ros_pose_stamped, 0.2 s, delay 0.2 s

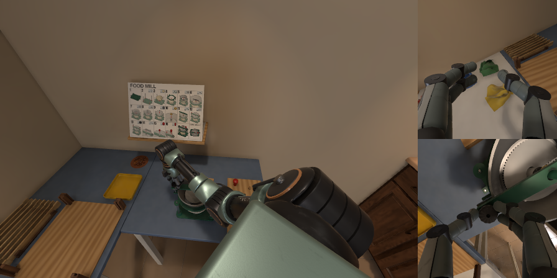R 554 -301 204, 0 0 -100, -99 -12 0, 25, tips 0 -22 145, 12 17 146, -12 24 147. L 507 367 364, 84 43 -34, 29 -87 -39, 32, tips 0 25 145, 12 -24 147, -12 -24 147. Base. Head -48 40. Camera 110 -64 896, 51 -57 -64, -75 -66 0
right_pose: {position: {x: 0.5542, y: -0.3010, z: 0.2045}, orientation: {x: -0.749, y: 0.663, z: 0.000, w: 0.000}}
right_gripper: {position: 0.0254}
right_thumb: {thumb_x: 0.0000, thumb_y: -0.0219, thumb_z: 0.1453}
right_index: {index_x: 0.0115, index_y: 0.0173, index_z: 0.1461}
right_middle: {middle_x: -0.0115, middle_y: 0.0239, middle_z: 0.1468}
left_pose: {position: {x: 0.5072, y: 0.3667, z: 0.3643}, orientation: {x: -0.817, y: -0.021, z: -0.519, w: 0.250}}
left_gripper: {position: 0.0322}
left_thumb: {thumb_x: 0.0000, thumb_y: 0.0251, thumb_z: 0.1454}
left_index: {index_x: 0.0115, index_y: -0.0244, index_z: 0.1470}
left_middle: {middle_x: -0.0115, middle_y: -0.0240, middle_z: 0.1467}
base: {forward: 0.0000, left: 0.0000, turn_left: 0.000}
head: {pan: -0.844, tilt: 0.698}

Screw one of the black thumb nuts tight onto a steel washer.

right_pose: {position: {x: 0.5520, y: -0.2996, z: 0.2254}, orientation: {x: -0.752, y: 0.660, z: 0.001, w: 0.005}}
right_gripper: {position: 0.0415}
right_thumb: {thumb_x: 0.0000, thumb_y: -0.0299, thumb_z: 0.1453}
right_index: {index_x: 0.0115, index_y: 0.0287, index_z: 0.1462}
right_middle: {middle_x: -0.0115, middle_y: 0.0279, middle_z: 0.1468}
left_pose: {position: {x: 0.5076, y: 0.3672, z: 0.3639}, orientation: {x: -0.818, y: -0.021, z: -0.519, w: 0.250}}
left_gripper: {position: 0.0328}
left_thumb: {thumb_x: 0.0000, thumb_y: 0.0257, thumb_z: 0.1453}
left_index: {index_x: 0.0115, index_y: -0.0245, index_z: 0.1470}
left_middle: {middle_x: -0.0115, middle_y: -0.0248, middle_z: 0.1467}
base: {forward: 0.0000, left: 0.0001, turn_left: 0.000}
